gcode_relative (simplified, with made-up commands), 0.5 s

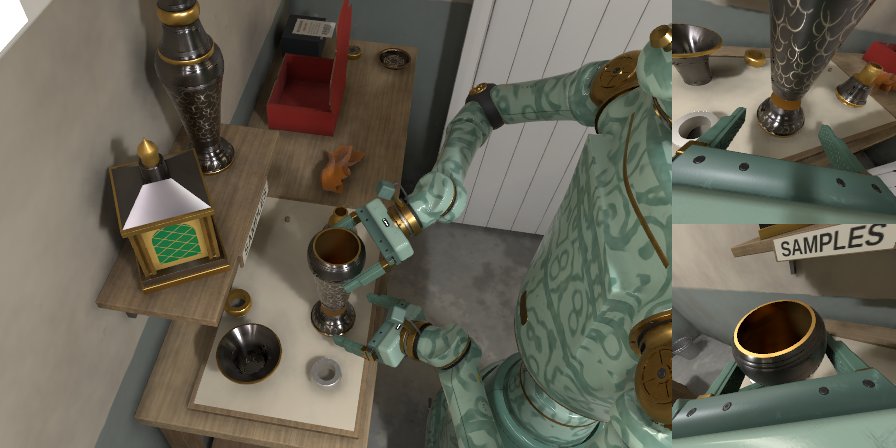R 473 -19 1005, 76 54 -37, 58 -82 0, 96. L 426 4 860, 81 -39 -44, -44 -90 0, 102. Base. Camera 397 535 1816, 9 -61 -78, -98 -17 2

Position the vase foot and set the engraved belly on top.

T1 G91 G1 X-0.4 Y-0.2 Z-13.3 A0.0 B0.0 C0.0 S85.6
